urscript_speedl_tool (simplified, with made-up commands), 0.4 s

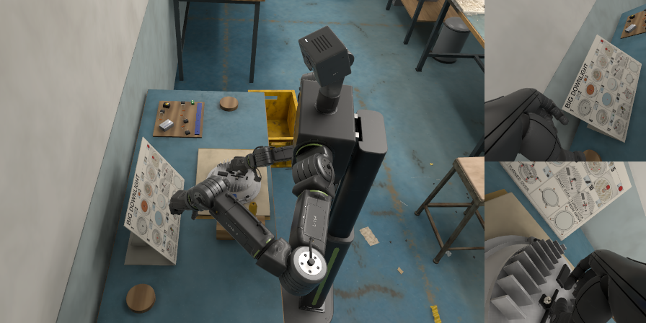R 42 1330 1150, -1 96 29, -99 -6 15, 6, tips 15 26 90, 15 53 92, 6 36 62, -8 34 55, -18 33 50. L -115 989 702, 0 100 0, 84 0 -54, 25, tips 13 -13 105, 13 -65 105, 5 -36 63, -8 -34 55, -18 -33 50. Base. Camera 1410, 4 74 68, 100 -5 0

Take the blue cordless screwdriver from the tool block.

right: speedl(in_tool([0.001, -0.001, -0.004, -0.01, 0.14, 0.00]), a=5)
right: rq_move(236)
right: set_thumb([0.000, 0.000, 0.000])
right: set_index([0.000, 0.000, 0.000])
right: set_middle([0.000, 0.000, 0.000])
right: set_ring([0.000, 0.000, 0.000])
right: set_little([0.000, 0.000, 0.000])
left: speedl(in_tool([0.000, 0.000, 0.000, 0.00, 0.00, 0.00]), a=5)
left: rq_move(174)
left: set_thumb([0.000, 0.000, 0.000])
left: set_index([0.000, 0.000, 0.000])
left: set_middle([0.000, 0.000, 0.000])
left: set_ring([0.000, 0.000, 0.000])
left: set_little([0.000, 0.000, 0.000])
set_base([0.000, 0.000, 0.000])
